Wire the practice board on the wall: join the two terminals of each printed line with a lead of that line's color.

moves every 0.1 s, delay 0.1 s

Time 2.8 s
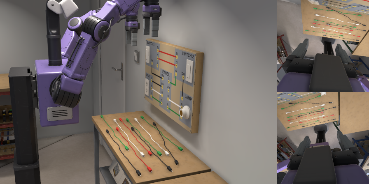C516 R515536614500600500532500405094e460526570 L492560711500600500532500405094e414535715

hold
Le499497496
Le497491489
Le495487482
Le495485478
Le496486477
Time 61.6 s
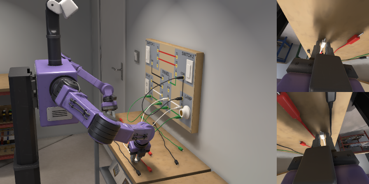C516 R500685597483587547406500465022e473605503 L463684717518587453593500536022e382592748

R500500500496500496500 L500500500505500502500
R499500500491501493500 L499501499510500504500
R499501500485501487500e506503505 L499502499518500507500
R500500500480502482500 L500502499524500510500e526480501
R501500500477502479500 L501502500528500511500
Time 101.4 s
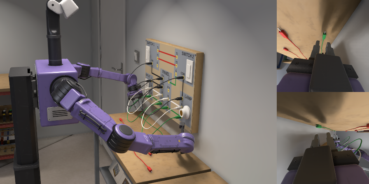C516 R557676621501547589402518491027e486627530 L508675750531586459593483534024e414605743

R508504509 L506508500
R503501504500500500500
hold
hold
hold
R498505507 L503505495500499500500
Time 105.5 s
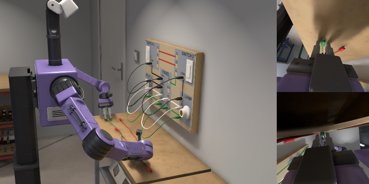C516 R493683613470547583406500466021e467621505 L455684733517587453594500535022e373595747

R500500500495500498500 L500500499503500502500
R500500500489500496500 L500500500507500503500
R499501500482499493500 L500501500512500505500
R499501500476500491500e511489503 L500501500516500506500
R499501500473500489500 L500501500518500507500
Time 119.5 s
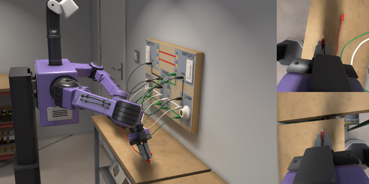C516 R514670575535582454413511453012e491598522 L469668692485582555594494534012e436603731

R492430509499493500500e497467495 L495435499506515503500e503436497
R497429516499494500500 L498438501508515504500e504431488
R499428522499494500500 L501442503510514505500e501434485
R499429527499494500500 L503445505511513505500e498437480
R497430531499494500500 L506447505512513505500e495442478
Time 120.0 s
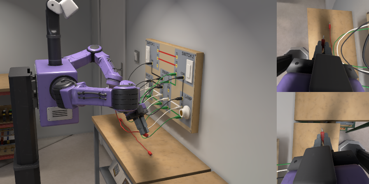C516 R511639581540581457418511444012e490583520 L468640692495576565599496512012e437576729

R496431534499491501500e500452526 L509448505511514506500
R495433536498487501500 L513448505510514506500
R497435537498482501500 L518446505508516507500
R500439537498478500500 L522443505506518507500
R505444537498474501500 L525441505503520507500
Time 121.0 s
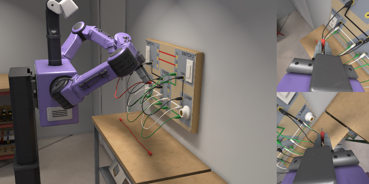C516 R515588613557581485469505405012e487553538 L486591696524568569588515455012e419542720

R529475553498468500500e510506525 L541467511490532504500
R533481555498468500500 L546475512489533503500
R537487556498469501500 L551484513488533502500
R540491554499472501500 L553490514488532501500
R540494547499478501500 L550495515490526499500
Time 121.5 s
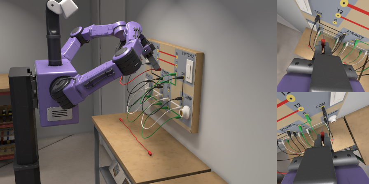C516 R528578637556582510516500401012e491555549 L505578701546580539555509417012e415550730

R537497537500484500500 L544498514492519498500
R529499523500491499500 L533500510
R520501511 L521501505498504499500
R511501503 L510501501
L503500500
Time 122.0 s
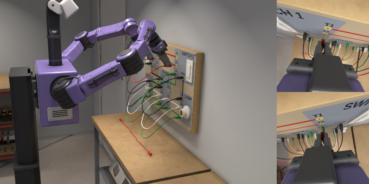C516 R542577649553582519535500406012e493557561 L521577706554582520535500407012e420556732

R501500500 L500500500500500500500
hold
hold
hold
hold
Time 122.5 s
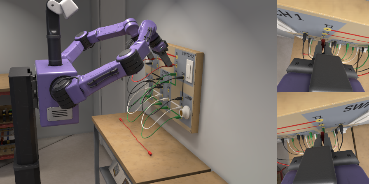C516 R542577650554582519535500406012e493558561 L522578706554582520535500406012e420556732

hold
hold
hold
hold
R502500500500500501500 L502499499
R505500501 L503498499500501500500
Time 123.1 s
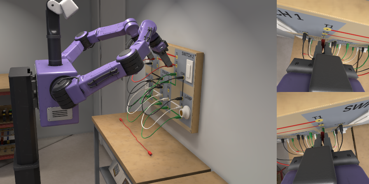C516 R542577649554582519534500406012e493558561 L522578706554582520535500406012e420556732

R507500503500499501500 L505498501
R509500504 L507499502
R510501504 L510501504
R511502504 L512502505500500499500
R515503504501500499500 L514503507
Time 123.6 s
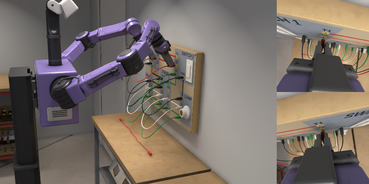C516 R545577651552583520535500406012e494558564 L524577707554582520535500406012e422556730

R520505505501500498500 L519504509501500498500
R524506506 L522506510
R526508507 L525507512
R526508506501501498500 L525508512502499497500
hold
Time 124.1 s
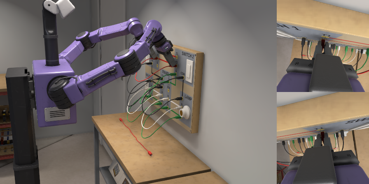C516 R548577652552583520535501407012e494560567 L527577707554582519534500406012e425557729

R523508505
L521508510501500498500
hold
hold
R515505503500500498500e502502496 L514505507
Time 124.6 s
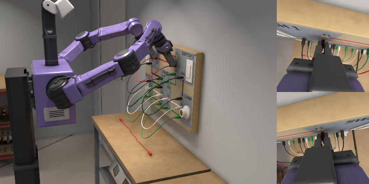C516 R548577652552583521535501406012e494560567 L527577708554582520534500406012e426557728

R508503502500500499500e502501493 L508503503500500499500
R503501500 L503501501500500500500
R499500499501500500512 L500500500500500500512e495501504
R499500499 L499500499
L499500499500500500500
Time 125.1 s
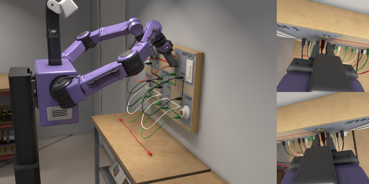C516 R548577651552583521535501406024e495560565 L527577708554582520534500406024e424556730

hold
R496497499 L496497499
R494495498 L494496498
R491493496500500501500 L490493496
R484488490501502503500 L480488495500499500500
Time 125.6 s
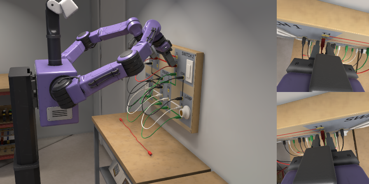C516 R546576651552582521535502406024e494559564 L525576707554582520534500406024e423556730

R477486484502506506500 L470485495500496500515
R473488476505511510500 L461488500499492499500
R474494471507516514500 L457494506499489499500
R479502467509519518500 L457504513498487498500
R483508466510521520500 L460512518499486499500
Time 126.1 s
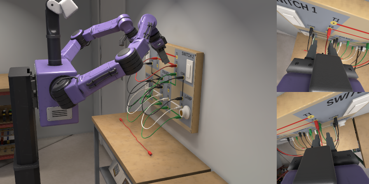C516 R536572642544587520521512403024e493556557 L511572707553581524543499410039e414554733

R485513464510522522500 L462520522498485499500
R484516464510522522500 L464524524498484499500
R485519463510522522500 L464528526498484499500
R485521463510522521500 L465531527499485499500
R487524462510522521500e501534461 L468535528499485499500
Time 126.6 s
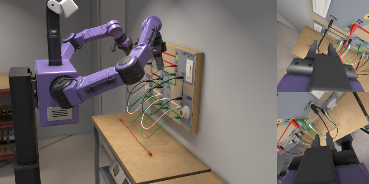C516 R529578627522594524482528406024e494562543 L494581718549581534562495422039e400560741

R489528462510522521500e498536460 L471539529499485499500
R490533464510522521500 L475546528498485499500
R490539467510522522500 L479552527498485499500
R490547473510521521500 L482559523499485499500
R490553479510521520500 L484563520499485498500
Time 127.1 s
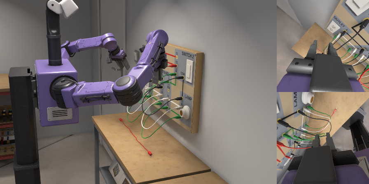C516 R524592611502593536443531423024e492577526 L483601730542580542578491438039e388572746

R491560486509519519500 L485567514499486498500
R492565491509518518500 L485569510499487498500
R493569496508516516500 L486570506499487499500
R495571499507514513500 L487568504499488499500e501517502
R497572502505512511500e486526487 L490565502498488499500
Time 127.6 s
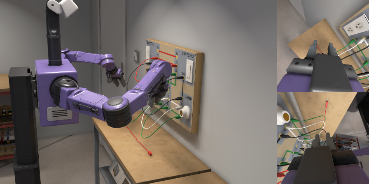C516 R520620606490586550418521447024e484593511 L476631736534580549589488456039e383583748

R498573503505510510500 L491563500498488499500
R499573505504509508500 L494560499499487498500
R501573506504508507500 L497557498499487498500
R501573507503507506500 L501553497499487498500
R501571507503505505500 L506549497498488498500
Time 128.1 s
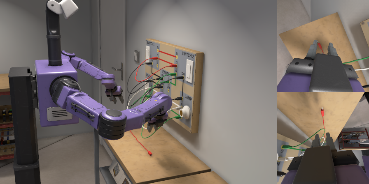C516 R520652608486581557409512461024e479603508 L473658736526580554596486475039e390587748

R501564508502504504500e502525511 L509543497498489499500
R501553509502503503500e502524512 L509537498499491499500
R500537508 L507526498499494499500
R499522506500502500500 L503516499
R499509503 L501507499
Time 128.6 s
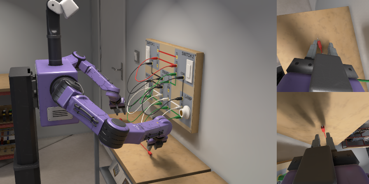C516 R520677612484578561406507466024e480614512 L477675735520581556598484489039e405589747

R499503501
hold
hold
hold
R498505506500499500500 L499507501
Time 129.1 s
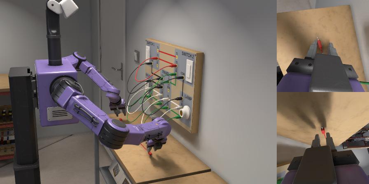C516 R520678612486578560406508467024e480615513 L477676735520581555598483489039e406590747

R495510511 L498514501
R495514513 L498518500
R497513509 L499517500
R498510505 L500513500
R499506501 L499508500
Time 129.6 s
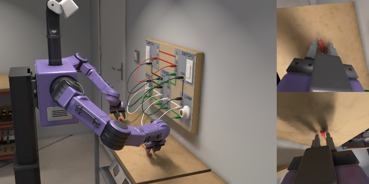C516 R519683616485578560406508466024e482617516 L476682735520581555598483489039e408592746

hold
R500501500500500499476 L500501500500500500461
L500500500
hold
hold
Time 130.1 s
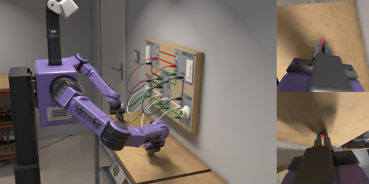C516 R519684616485578560406509466012e482618516 L476683734520581555598483489012e409593746

R500500499 L500501501e499503500
R501496498 L500497499e497501501
R501490495 L500492496e499500500
R500483490 L499485492500499500500
R494480484500500501500 L494481486500497501500
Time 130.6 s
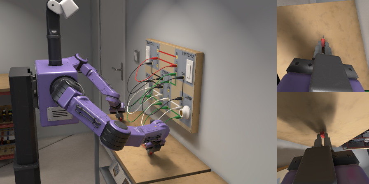C516 R519682616485579560406508466012e481617515 L476682734520581555598483489012e408593746

R481483476 L479483476501492503500
R467489469499499503500 L466489469501487505500
R462495470498499504500 L460496471500481508500
R464499477498499504500 L463500477499476509500
R470503485498499505500 L470503485498474510500
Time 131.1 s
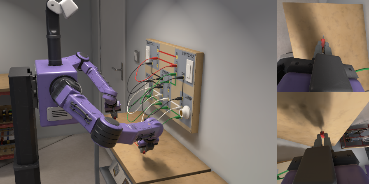C516 R508676605483579559406505466012e475610506 L465676723506582557599489506012e411590745

R476507490 L477505489499475509500
R484512493499499503500e495497495 L484509494499481507500e511510496
R491517496499499502500e498506500 L491511496499489504500
R496517498 L495511498
R499515500 L499508500500499501500
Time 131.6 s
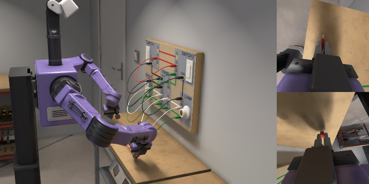C516 R500681601479579558406500465012e471608502 L457679719480582554594500535012e418592743

R500509500 L500505500
R500504500500500500510
hold
hold
R500500500
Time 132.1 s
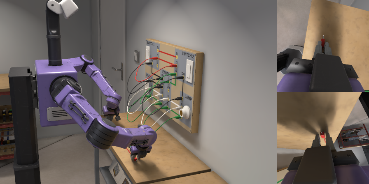C516 R500684601478579558406500465022e471610503 L457681719480582554594501535012e419594743

hold
R500500500496500497500
R500501500490500494500
R499501500484501489500
R499501500479501485500
R500500500477502482500
R501500501477503480500
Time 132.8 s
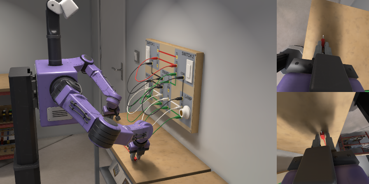C516 R499684601487589544407504465022e473609504 L457681719480582554594500535012e419594743

R502501500476503481500e520511524
R501502500475504483500
R501501500473504486500
R501499501471504489500
R500498500470504493500
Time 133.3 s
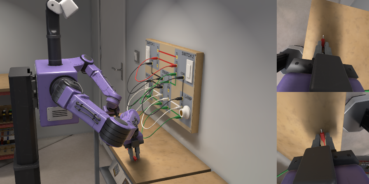C516 R500685601514599508407515465022e483613515 L457681719480582554594500535012e419594743

R500498500469503496500
R500499499469503498500
R500499500469502499500
R500499500474501499500
R500499500480501498500
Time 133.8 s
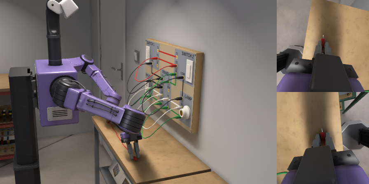C516 R500685601519591463407505465022e497611542 L457681719480582554594500535012e419594743

R500499500489500498500
R499499499495500499478
R499500499
hold
hold
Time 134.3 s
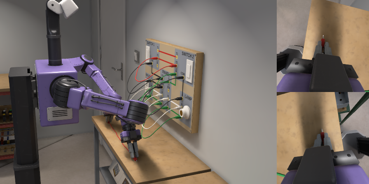C516 R500684601521582446406501465012e500608553 L457681719480582554594500535012e419594743

hold
hold
R499495500 L500495500
R498489500 L500489500
R496477499500499500500e502488495 L500477500
R494465498500498500500e503481494 L499466498500502500500
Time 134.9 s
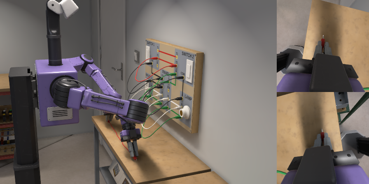C516 R499682601521582447407501464012e500607553 L457679719480582554594500535012e418593743

R492452497500494500500e504470492 L499453496500505500500
R492443497499490500500e504460492 L500443493500508500500
R492436498499486500500 L503435492501510500500
R494432498499484501500 L506431491501511500500
R497432498499483501500 L511429492501512500500
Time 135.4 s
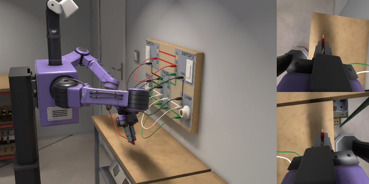C516 R496659600528582450412501452012e501593550 L457656717486582556597500525012e413582744

R501432498499483500500 L516429493500513500500e490466494
R507434499499484500500 L521429495501514501500e493467492
R513435500500484500500 L525430496501515501500
R520436501500484500500 L527431497501516500500
R525436503500483500500e481464479 L528432496500517500500
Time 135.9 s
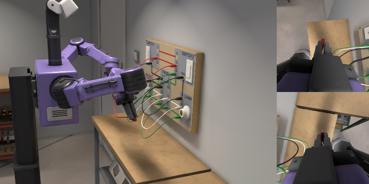C516 R499629600539582459427500431012e497572543 L466625714498582558600500504012e409567742

R528435506499482500500e482469482 L527433496500519500500
R529434511499479500500 L527435496501522500500
R528435519500476500500 L527438495501524499500
R527437526500474499500 L529441494501526499500
R527442535500472499500 L532444493501528499500
